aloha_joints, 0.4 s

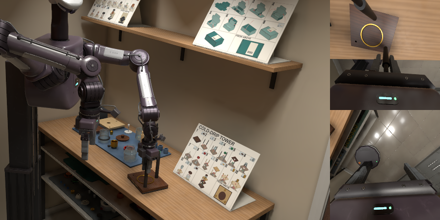R joints 30 129 -30 140 -68 26 125, 269 -397 415, 0 0 -100, 0 -100 0, 110. L joints 89 4 -134 80 -46 6 -151, 461 38 122, 0 0 -100, 64 -77 0, 25. Torso joints 917. Base. Camera 502 -1574 997, 1 94 -33, 99 2 10
[1.560, 0.072, -2.343, 1.400, -0.804, 0.107, -2.642, 0.23, 0.530, 2.251, -0.518, 2.438, -1.179, 0.447, 2.179, 1.00, 0.917, 0.000, 0.000, 0.000]

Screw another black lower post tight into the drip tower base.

[1.557, 0.073, -2.343, 1.401, -0.801, 0.101, -2.640, 0.27, 0.535, 2.254, -0.524, 2.439, -1.177, 0.448, 2.175, 1.00, 0.917, 0.000, 0.000, 0.000]
